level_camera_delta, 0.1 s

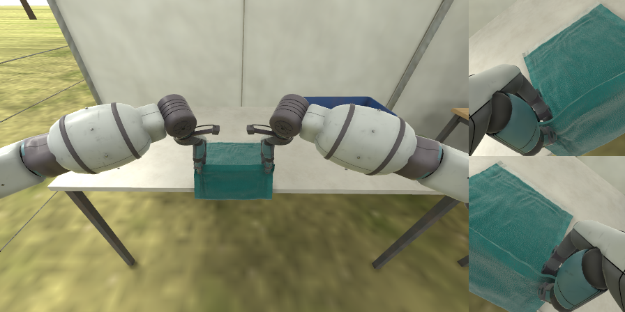R 120 465 508, 0 98 -20, 1 20 98, 0, tips 22 49 152, 29 68 154, 6 65 152. L -126 466 508, 0 98 -21, 0 -21 -98, 0, tips 22 -49 152, 30 -68 153, 6 -67 152. Base. Head 0 39. Camera 555, 0 63 78, 100 0 0

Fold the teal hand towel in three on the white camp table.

R500506518490500500500t503521492i500487495m501497499 L500507518490500500500t502478491i500514494m499502499 B500500500
